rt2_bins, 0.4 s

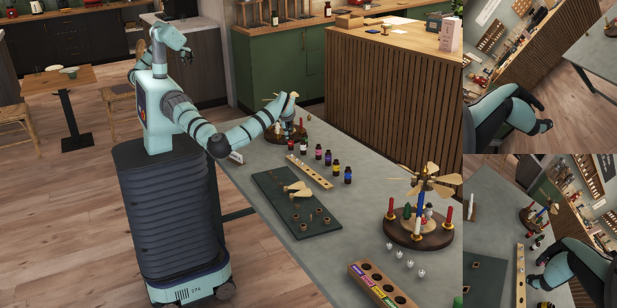R 444 -420 198, 3 -1 -100, 62 79 1, 14, tips 13 20 105, 13 58 105, 5 36 63. L 319 545 314, 0 0 -100, -100 -9 0, 10, tips 13 -23 104, 13 -56 105, 5 -36 63. Base. Camera -278 -1816 928, 29 84 -45, 93 -36 -10

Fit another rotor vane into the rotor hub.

0 96 65 102 129 130 175 210 128 128 128 128 128 128 128 128 128 128 128 128 128 128 128 224 128 128 128 128 128 128 128 128 128 128 128 128
